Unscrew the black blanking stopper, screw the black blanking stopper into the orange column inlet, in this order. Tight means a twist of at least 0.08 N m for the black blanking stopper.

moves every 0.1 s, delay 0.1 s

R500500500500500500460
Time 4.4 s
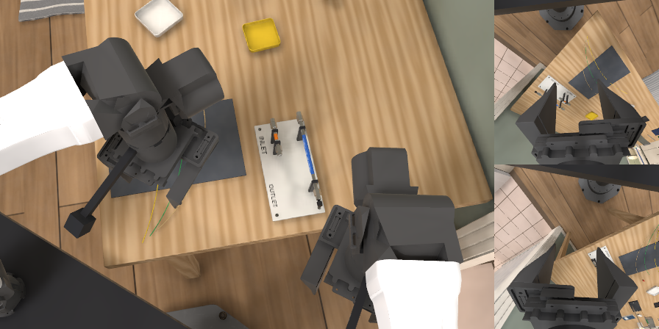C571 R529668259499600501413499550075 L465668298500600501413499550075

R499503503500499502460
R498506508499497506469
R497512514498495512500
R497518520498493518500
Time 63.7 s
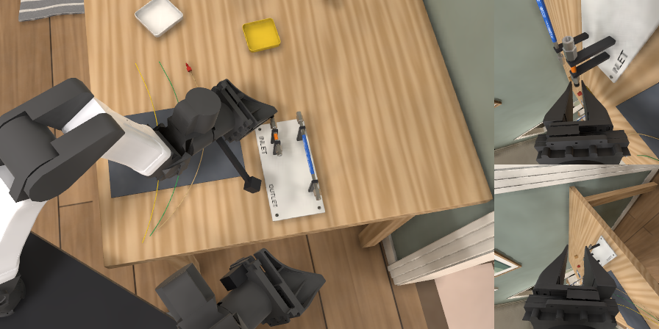C571 R523689267562547563443582495030 L512716351558551563441580490017

L495501497494501536500
L495500497494501536500
L496497499494501536500
L497498499495501533500
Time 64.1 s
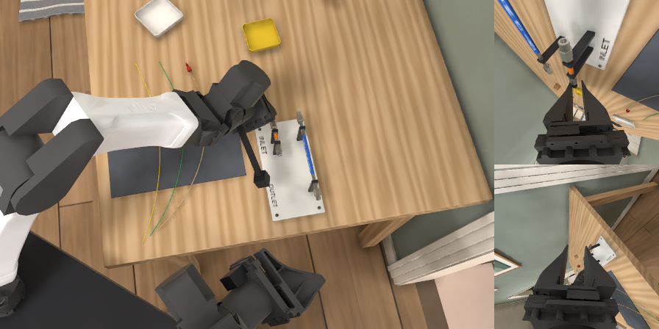C571 R523689267562547563443582495030 L511716351526578557410541485017

L496500498496501528500
L495502497497500521500
L497501497498500514500
L498501498498500509483
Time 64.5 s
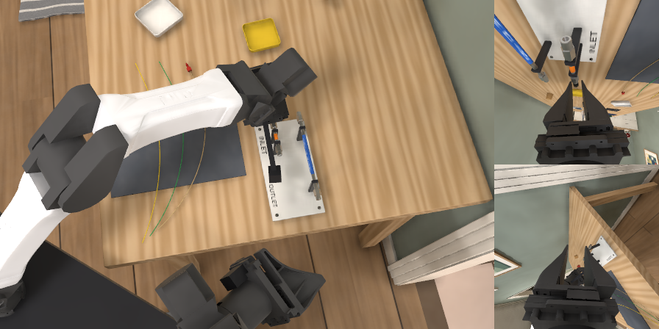C571 R523689267562547563443582495030 L510715350502584554402512484017

hold
hold
hold
L499500500501500498500
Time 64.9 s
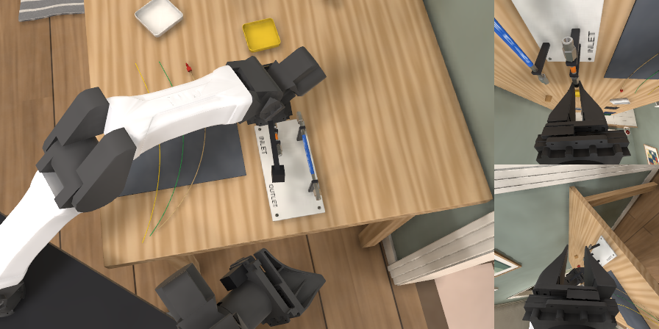C571 R523689267562547563443582495030 L510715351500585553402510484008

L500498502501499491500
L502498501502500483500
L503499501504500475500
L504499501505499470500
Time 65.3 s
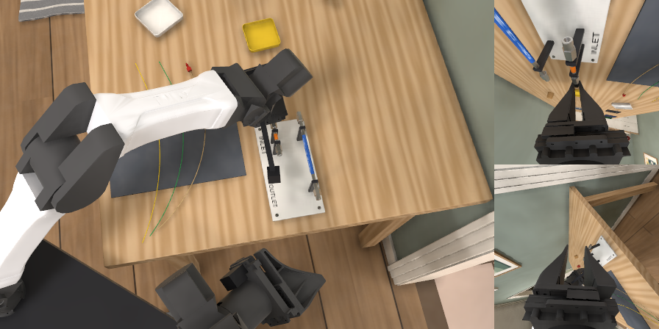C571 R523689267562547563443582495030 L510715351517581556406530484008

L504498501505499468500
L503500501505499468500
L502504501505499468500
L502505500505499469500
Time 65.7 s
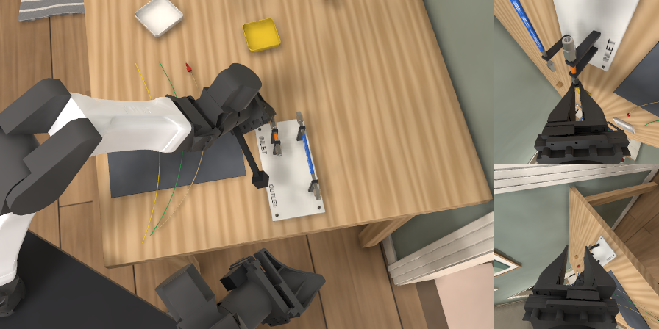C571 R523689267562547563443582495030 L511716352548563561427568487008

L501505500505499469500
L501504500505499469500
L501503500505499468500
L501502501505499471500
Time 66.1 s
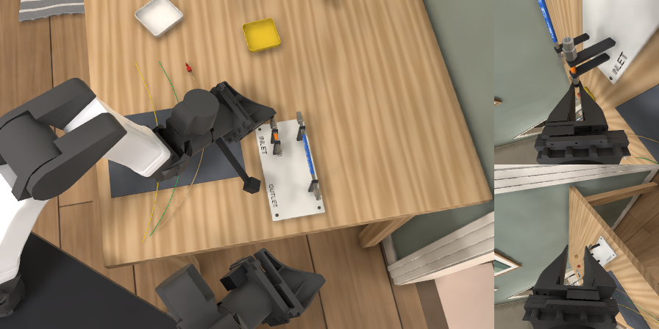C571 R523689267562547563443582495030 L512716352568533565463593492008

L501501501504500475500
L501501501503500484500
L500501500501500492500
hold
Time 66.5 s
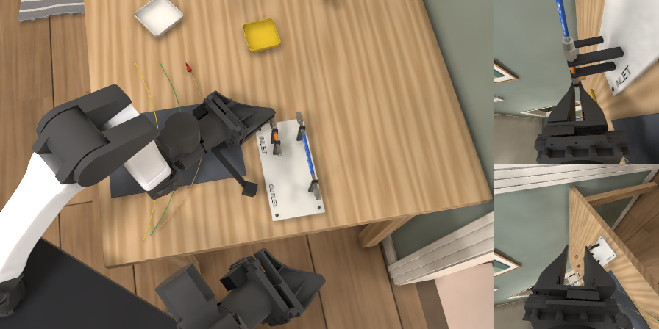C571 R523689267562547563443582495030 L513716352574512566487599497008

hold
L500501501500500499510
L500501500500500499509
L500501500
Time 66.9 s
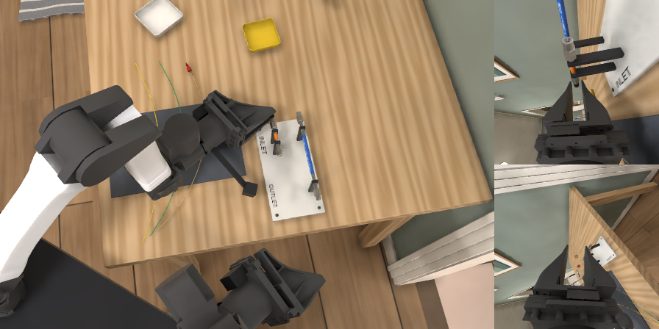C571 R523689267562547563443582495030 L513716352574512567487599497018

hold
L500501500499500501500
L500499499499500508500
L499497500498500516500
